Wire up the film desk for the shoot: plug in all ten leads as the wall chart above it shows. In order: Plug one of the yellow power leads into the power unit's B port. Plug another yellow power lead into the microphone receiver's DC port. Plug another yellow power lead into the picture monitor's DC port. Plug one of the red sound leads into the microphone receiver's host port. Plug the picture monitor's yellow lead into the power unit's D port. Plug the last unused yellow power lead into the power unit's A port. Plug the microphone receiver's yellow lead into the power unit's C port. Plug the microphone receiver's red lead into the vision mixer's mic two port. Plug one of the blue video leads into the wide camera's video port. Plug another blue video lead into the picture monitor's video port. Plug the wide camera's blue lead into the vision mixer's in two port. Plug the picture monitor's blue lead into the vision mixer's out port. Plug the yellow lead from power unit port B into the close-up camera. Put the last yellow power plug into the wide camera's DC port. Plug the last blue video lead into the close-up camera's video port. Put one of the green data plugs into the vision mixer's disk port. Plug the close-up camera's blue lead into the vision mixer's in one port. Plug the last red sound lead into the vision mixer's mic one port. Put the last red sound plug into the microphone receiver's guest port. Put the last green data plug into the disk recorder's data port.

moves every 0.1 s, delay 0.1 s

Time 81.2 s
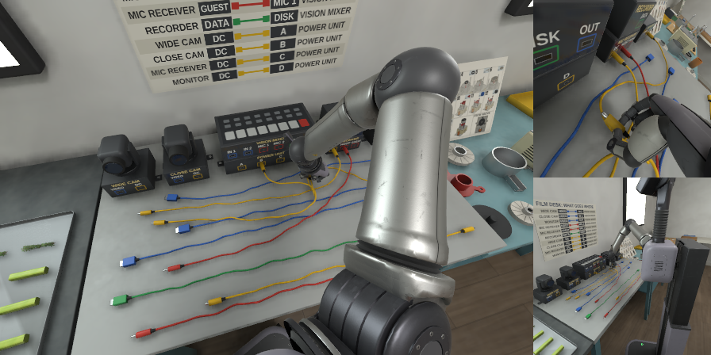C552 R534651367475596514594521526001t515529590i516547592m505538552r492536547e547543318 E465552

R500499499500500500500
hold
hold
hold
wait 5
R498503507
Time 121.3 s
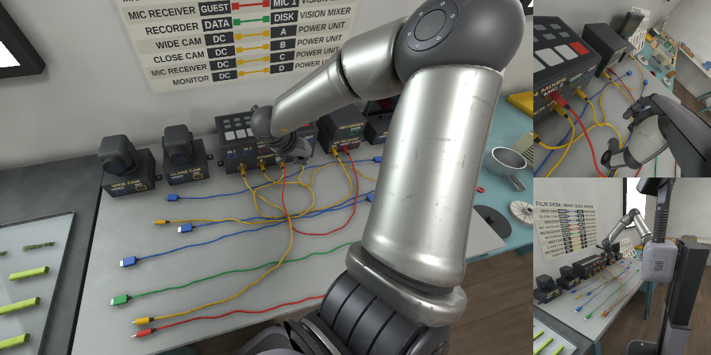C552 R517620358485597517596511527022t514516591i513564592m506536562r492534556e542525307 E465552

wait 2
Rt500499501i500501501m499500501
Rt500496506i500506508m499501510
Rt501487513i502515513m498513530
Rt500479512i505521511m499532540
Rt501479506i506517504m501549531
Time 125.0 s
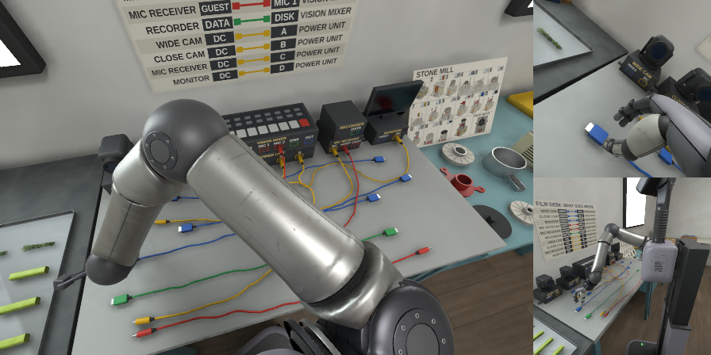C552 R415645304477597493473500596028t512519604i520560605m505560605r492534555e479546298 E465552

hold
hold
R501499500
R502499501
hold
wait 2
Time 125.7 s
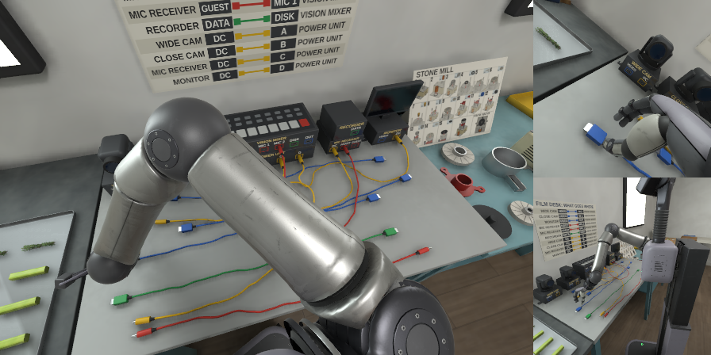C552 R415645305477597493474500596028t512519604i520560605m505560605r492534555e480546299 E465552

hold
R496506498e498509504
R493513496e496520508
R492520496501500500500e493526507
R493523496
R496521497
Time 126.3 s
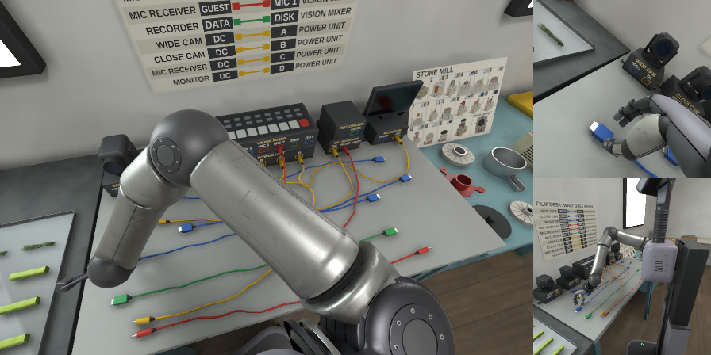C552 R413650304477597494474500596028t512519604i520560605m505560605r492534555e479551300 E465552

R498517498e497518504
R499510499
hold
hold
Rt501504500i500495500m500497500
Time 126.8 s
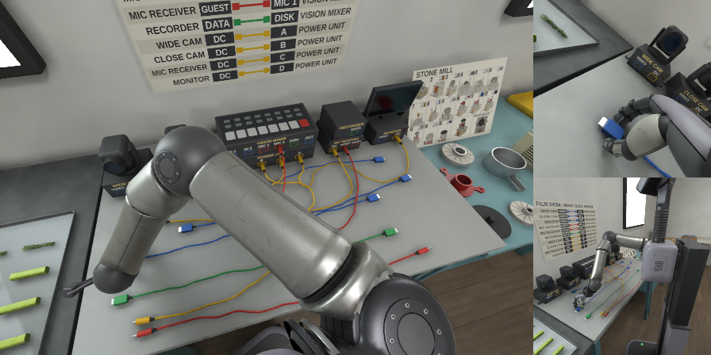C552 R412655304477597494474499596028t512519604i520560605m505559605r492534555e477558301 E465552

Rt501505500m500496501
Rt500505500i500494500
Rt500504500i500494500m500496500
Rt500504500i500494500m500495500
Rt500499500i500500499m500495500
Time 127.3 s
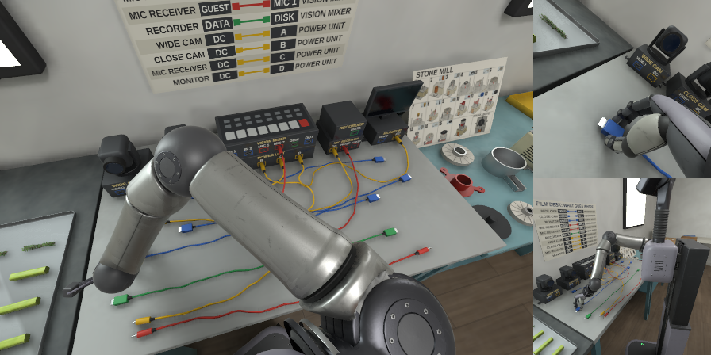C552 R412655304477597495474499596019t512523605i520554606m506555605r492534555e477558301 E465552

Rt501504499i500496499m500499500
Rt501514496i499492498m499496498r500500499
Rt502522492i498488496m499493496r500500497
Rt502524492i498487496m499491496
R501501499i498487495m500490496
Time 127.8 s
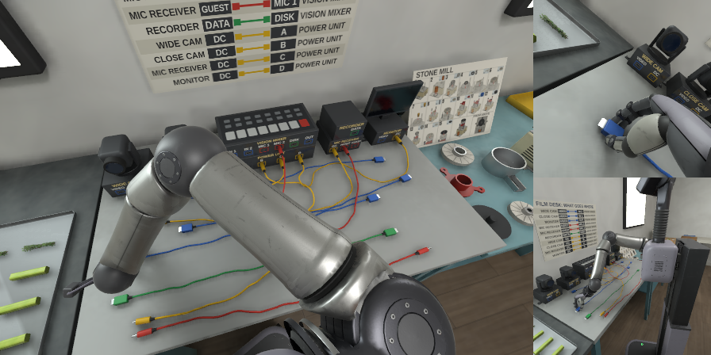C552 R412655304477597495474499596016t512524604i520552606m505554605r492534553e477558302 E465552

Rr500500498
Rr500500498
Rr500500498
hold
Rt503523491r500500498
hold
R502492498500501500500
R506478497500503500500r500501498
R518467494501509500500
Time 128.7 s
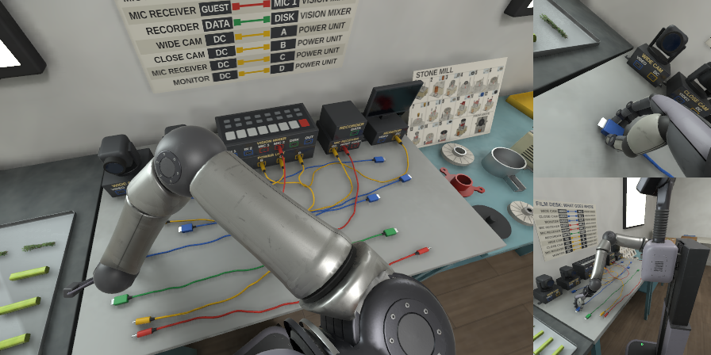C552 R413655304477597494474499597015t512525604i520552606m506554605r492534549e477558302 E465552

R537465488501518500500
R554472481500524500500
R565479478500528500500t504522492r500501500
R569485477500529500500
R570488477500530499500
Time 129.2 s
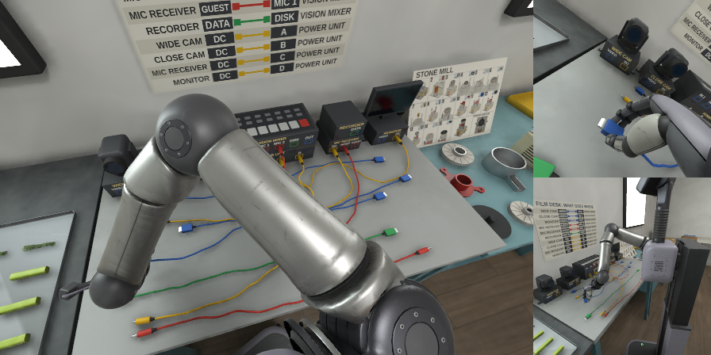C552 R428643299475597500498499600015t512525604i520552606m506554605r492535547e482546301 E465552

R564490479500529499500
R554491483500526499500
R539493487500519499500
R522496493500511499500
hold
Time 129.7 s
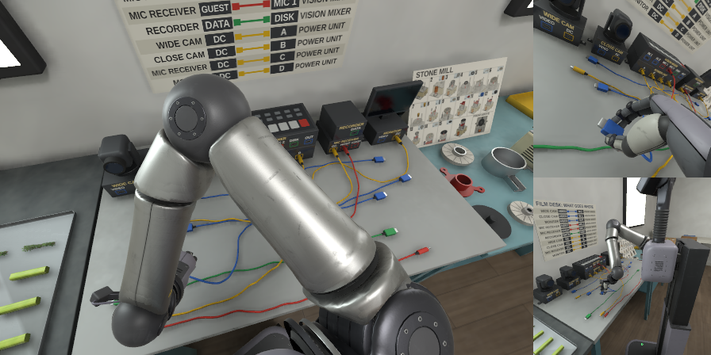C552 R453639291477597509535500594015t513525604i520552606m506553605r492536547e485541302 E465552

hold
R501500499
hold
hold
hold
B501500506
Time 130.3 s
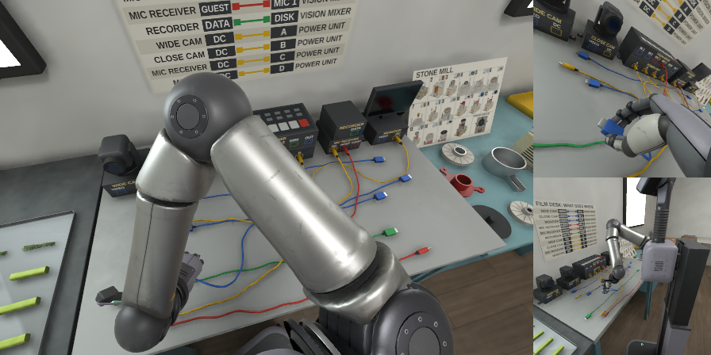C552 R455638290478597510539499592015t513525604i520552606m506553605r492536547e486541302 E465552

B503501518
B505502530
B506503541
B508504552
B510505561
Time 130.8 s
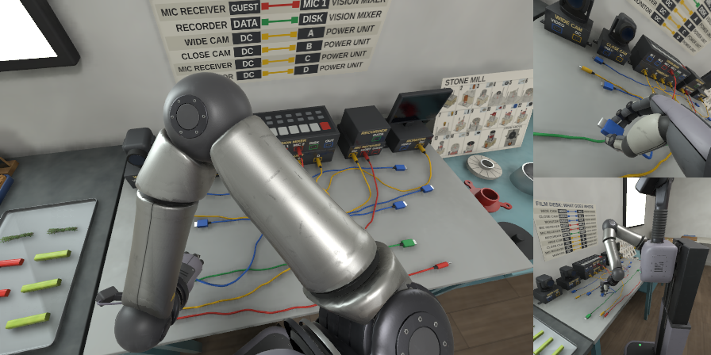C552 R455638290478597510539499592015t513525604i520552606m506553605r492536547e487541302 E465552

B511505568
B511505573
B511506576
B512506577
B512506575
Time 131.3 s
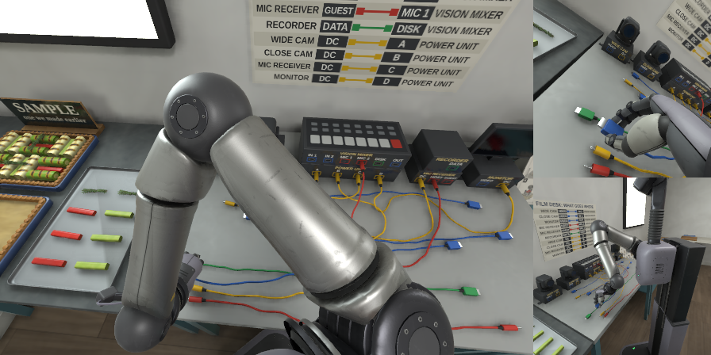C552 R455638290478597510539499592015t513525604i520552606m506553605r492536547e488541302 E465552

B511506572
B510505566
B509504559
B508504550
B506503540
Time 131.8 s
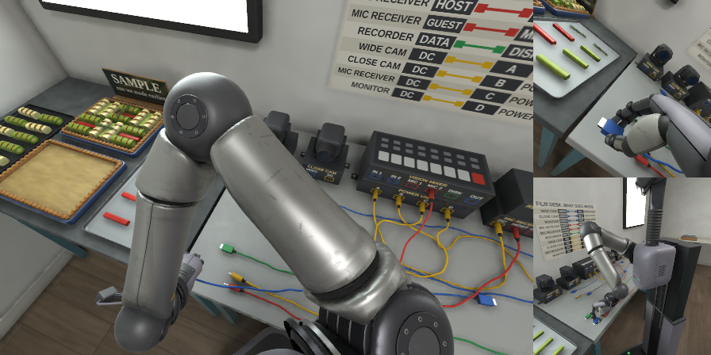C552 R455638290478597510539499592015t513525604i520552606m506553605r492536547e488541302 E465552

B504502528
B502501516
hold
hold
hold
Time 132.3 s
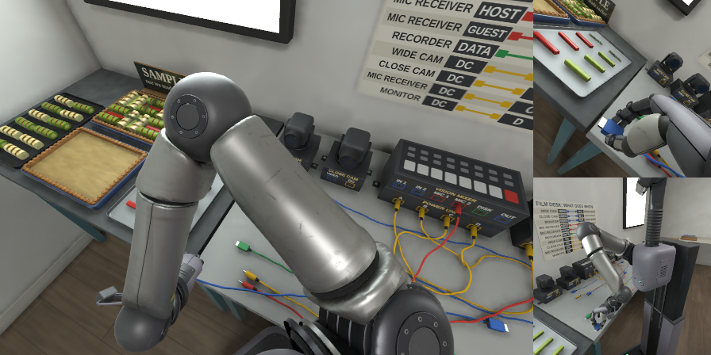C552 R455638290478597510539499592015t513525604i520552606m506553605r492536547e485541302 E465552

hold
hold
E493500
E471499
E439499
E406498
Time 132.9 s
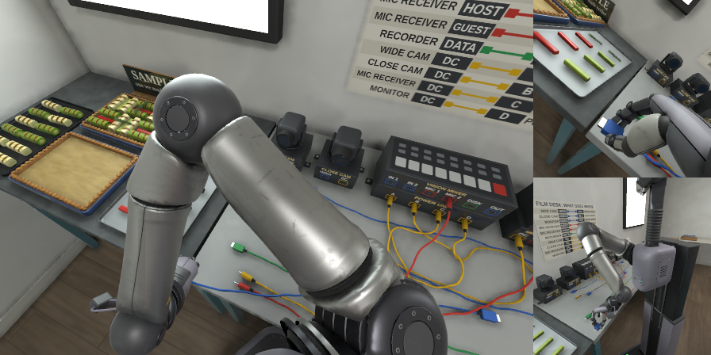C552 R451638287478597509533499594015t513525604i520552606m506553605r492536547e481541300 E461552

E383497
E376497
E387498
E414498
E449499
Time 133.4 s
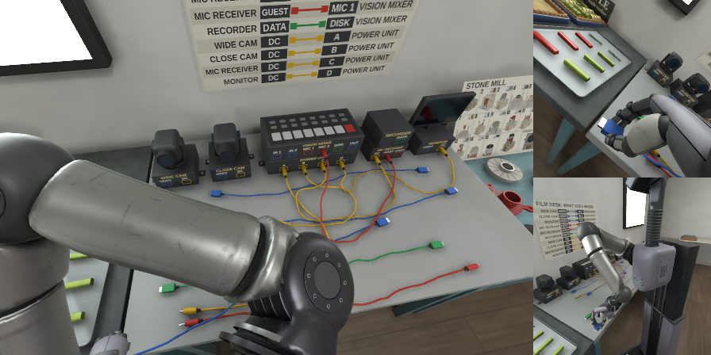C551 R429639250477597495475499597015t513525604i520552606m506553605r492536547e446541278 E427551

hold
hold
hold
hold
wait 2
R497501514500510500500
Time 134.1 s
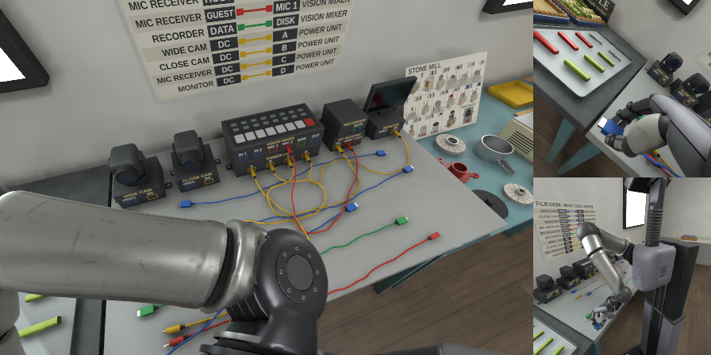C551 R427639241478597492463499593015t513525604i520552606m506553605r492536547e440541270 E420551

R493502530500520500500
R490503544500528500500
R488503551500532500500
R487503555500533500500
R487504557500534500500
